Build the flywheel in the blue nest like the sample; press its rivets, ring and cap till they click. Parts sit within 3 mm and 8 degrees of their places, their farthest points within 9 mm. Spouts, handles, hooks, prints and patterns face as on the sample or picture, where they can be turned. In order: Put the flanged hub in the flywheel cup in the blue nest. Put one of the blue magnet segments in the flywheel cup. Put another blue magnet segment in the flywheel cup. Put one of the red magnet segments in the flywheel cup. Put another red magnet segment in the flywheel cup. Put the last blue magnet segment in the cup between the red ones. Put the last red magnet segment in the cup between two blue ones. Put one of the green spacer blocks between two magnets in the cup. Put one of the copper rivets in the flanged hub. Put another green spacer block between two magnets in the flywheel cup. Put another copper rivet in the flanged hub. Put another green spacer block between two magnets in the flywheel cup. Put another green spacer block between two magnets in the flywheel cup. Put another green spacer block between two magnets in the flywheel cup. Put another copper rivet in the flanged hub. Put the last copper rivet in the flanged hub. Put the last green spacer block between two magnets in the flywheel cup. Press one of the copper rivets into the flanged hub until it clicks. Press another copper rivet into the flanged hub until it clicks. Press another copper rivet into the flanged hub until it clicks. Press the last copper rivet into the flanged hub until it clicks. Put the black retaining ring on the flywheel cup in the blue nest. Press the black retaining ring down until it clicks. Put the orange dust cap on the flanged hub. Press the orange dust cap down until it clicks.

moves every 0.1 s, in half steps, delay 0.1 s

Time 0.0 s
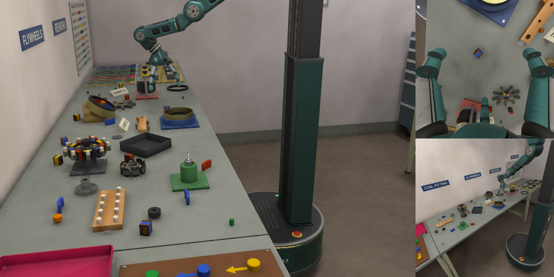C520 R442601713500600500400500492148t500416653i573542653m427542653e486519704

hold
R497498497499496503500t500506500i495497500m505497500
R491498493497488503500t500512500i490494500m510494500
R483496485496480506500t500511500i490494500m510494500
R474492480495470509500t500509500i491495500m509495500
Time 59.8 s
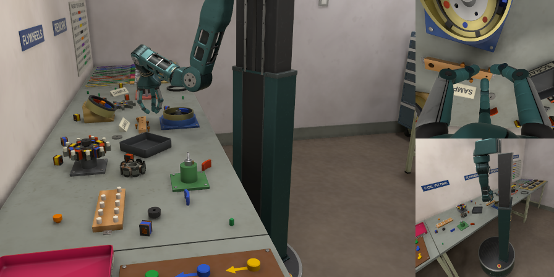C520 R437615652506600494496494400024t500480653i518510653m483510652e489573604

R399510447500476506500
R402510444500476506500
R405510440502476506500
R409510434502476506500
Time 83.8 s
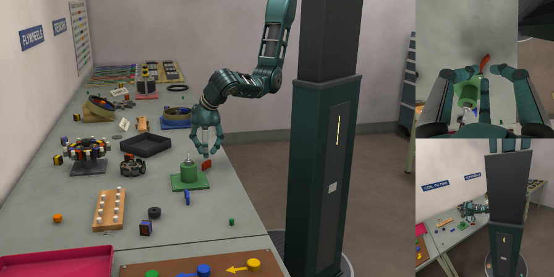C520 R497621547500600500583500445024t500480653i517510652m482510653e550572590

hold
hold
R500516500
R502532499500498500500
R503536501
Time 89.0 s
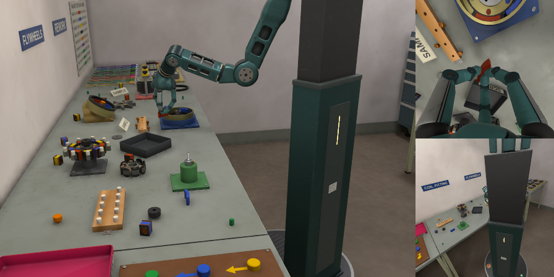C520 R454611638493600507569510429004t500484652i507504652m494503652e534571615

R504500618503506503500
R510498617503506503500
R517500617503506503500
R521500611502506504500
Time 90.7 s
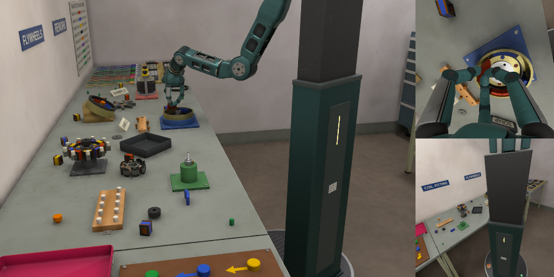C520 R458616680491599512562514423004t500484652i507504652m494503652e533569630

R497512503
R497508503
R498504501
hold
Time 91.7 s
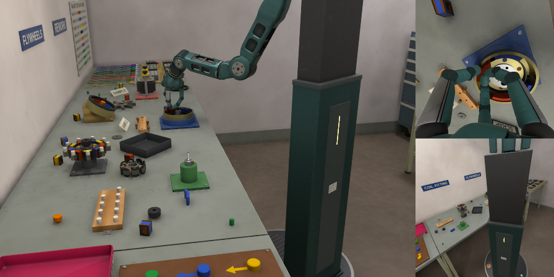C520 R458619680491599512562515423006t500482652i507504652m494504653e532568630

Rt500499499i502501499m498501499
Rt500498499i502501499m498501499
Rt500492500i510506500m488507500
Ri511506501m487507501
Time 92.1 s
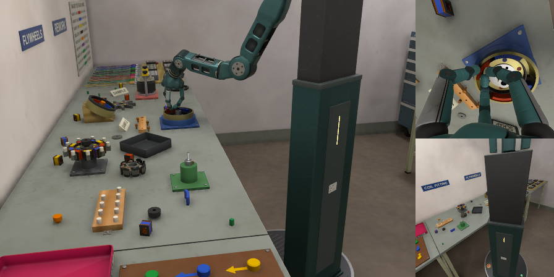C520 R458619680491599512562515423011t500480652i510506651m492505652e532568630

Rt500496501
Rt500501500m495503500
R501498502t500503500i502501500
R501492502t500502500
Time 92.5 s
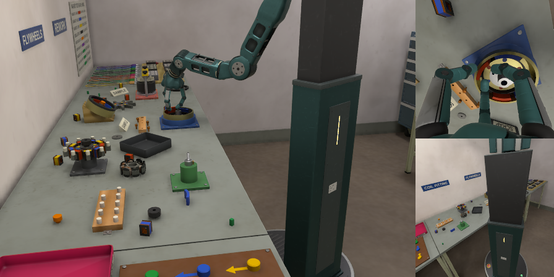C520 R458619680491599512562515423030t500475653i519511652m480512652e532568630

R497486503
R494484507
R491488510
R490494513
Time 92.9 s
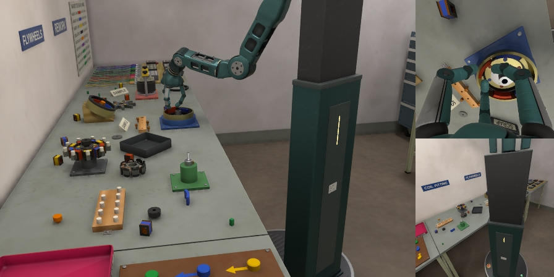C520 R457617682491599512562515423030t500476653i520512652m479512652e532568631

R491504510
R494512507
R499514503
R501514502
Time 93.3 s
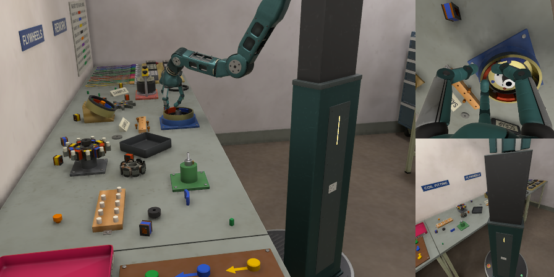C520 R455618683491599512562514423030t500476653i520512652m480512652e530567632

R500512500
R500510500
R500508500
Ri501501501m500500501
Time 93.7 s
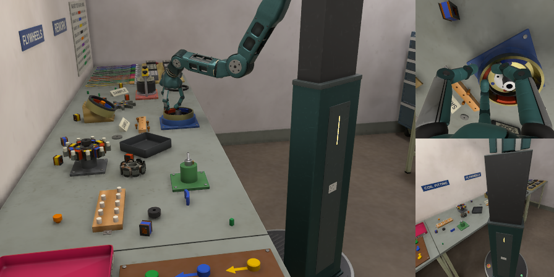C520 R455620683491599512562515423030t500476653i520511652m480512652e530567632

hold
hold
R498486490499498498500t500501500i499500500
R496468476499494498500t500509496i489494495m511494495
R489464442499484498500t500520490i475486485m524486485
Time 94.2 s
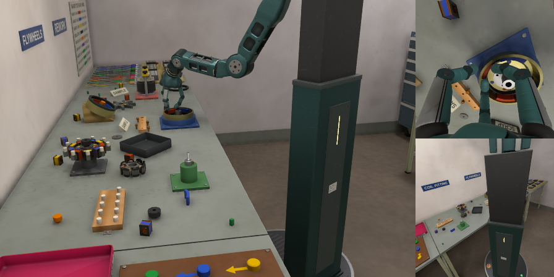C520 R455618682492599511563514424029t500477652i520511652m480511653e530567632

R485474409498476496500t500528484i467481475m533481475
R485480387498470494500t500496503i504502503m496502503
R486484384497470493500t500487507i512507507m488507507
R489486387498470494500i512507507m488507507
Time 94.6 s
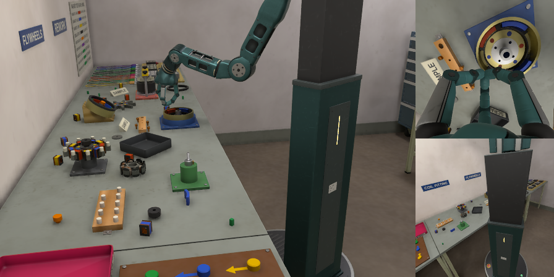C520 R452612663493599509576512436003t500489648i508504647m492504647e531569626

R492486388498470494500
R496486387498470494500
R497484386496470495500
R502486386496468495500
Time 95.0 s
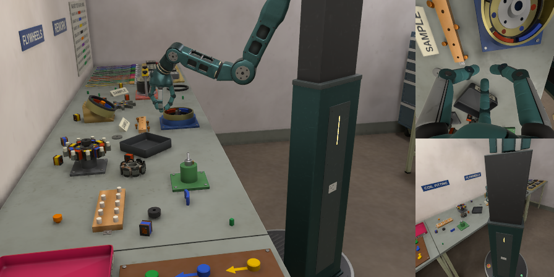C520 R451609639495600507588508453024t500479652i518510652m482510652e532570619

R505484387496468495500
R507486388496470495500
R509484388496470495500
R513484388496468495500
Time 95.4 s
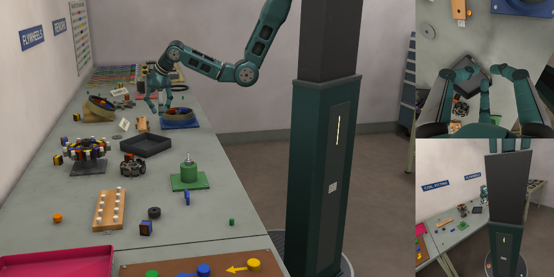C520 R452606616497600504596504474025t500479652i518510652m482510652e533571612

R515484392496470495500
R513488412496476495500
R509492440497482497500
R505496470
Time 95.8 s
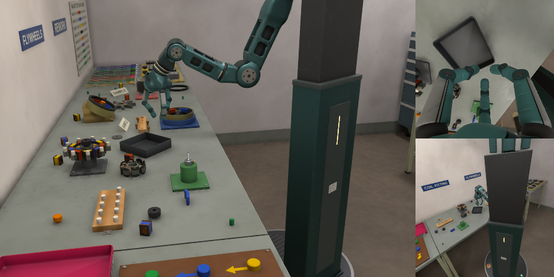C520 R455603596500600502600501493025t500479652i518510652m482510652e533570606

hold
R500500500498500501500
hold
hold
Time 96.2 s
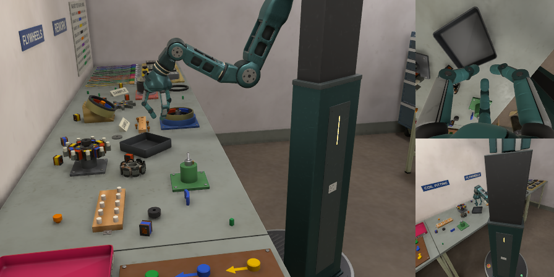C520 R455603593499600500600501496025t500479652i518510652m482510652e533570605

R501500502
B502500504
B504500511
B508500520
B511500529
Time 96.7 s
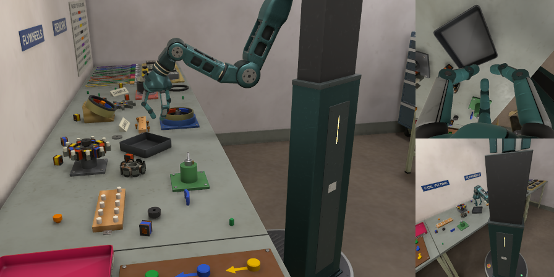C520 R455603592499600500600501498025t500479652i518510652m482510652e533570606

R497500499 B515500537
B517501545
R499500498 B520501552
B522501558
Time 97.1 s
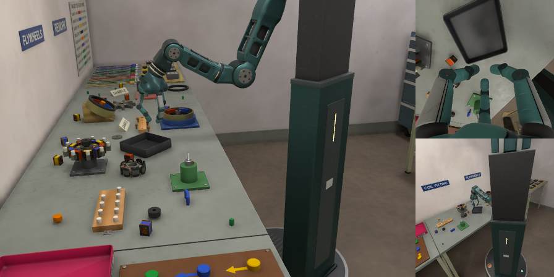C520 R452603582499600500600501509025t500479652i518510652m482510652e528570605

B525501563
B527502569
B530502575
B531502579
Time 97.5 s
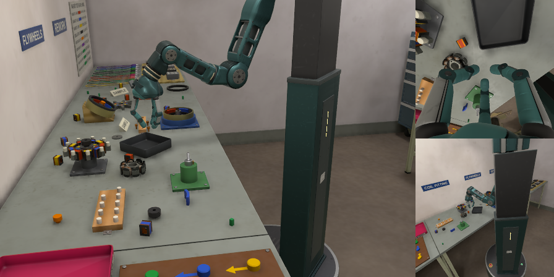C520 R450603566499600500596501527025t500479652i518510652m482510652e521570603

B532502581
R501500497500498500500 B533503585
R501500497 B534503587
B534503587
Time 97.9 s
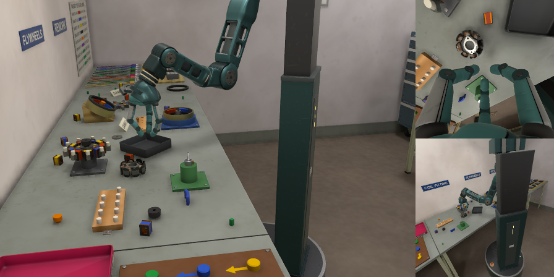C520 R451603545499600500587501550025t500479652i518510652m482510652e511570598

B534503586
B534503586
B534503584
B532503581
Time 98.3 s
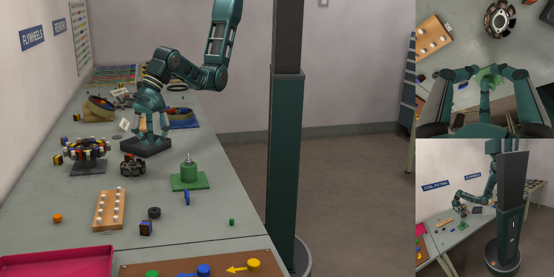C520 R458603525499600500571501570025t500479652i518510652m482510652e503570591

B531503579
B530503575
B528502569
B525502563
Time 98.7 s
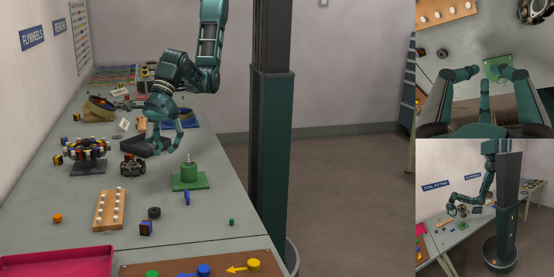C520 R468603508499600500553501585025t500479652i518510652m482510652e497570583

B523502559
R501500502 B521502553
B518502545
B515501538
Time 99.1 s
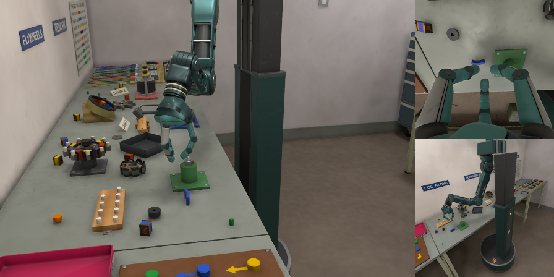C520 R478603498499600500539501592025t500479652i518510652m482510652e494570576

B512501530
B509501523
R498498501500502500500 B505501515
hold
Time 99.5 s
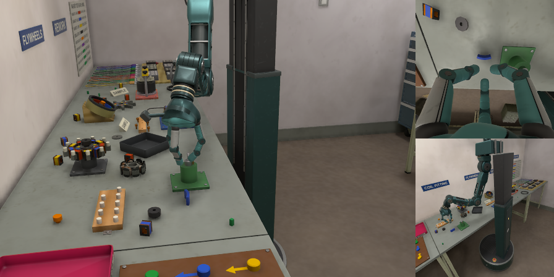C520 R483603493499600500531501595025t500479652i518510652m482510652e493570572

hold
R501500502
hold
hold
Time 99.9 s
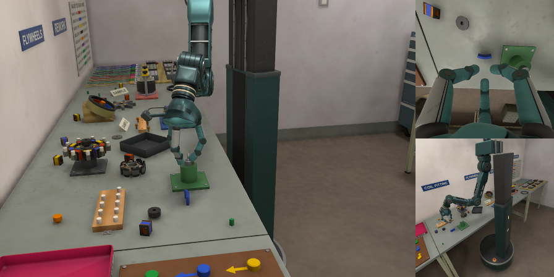C520 R483603493499600500532501595025t500479652i518510652m482510652e492570571

hold
R500518500 B500500500
R500538500500502500500
R500562500
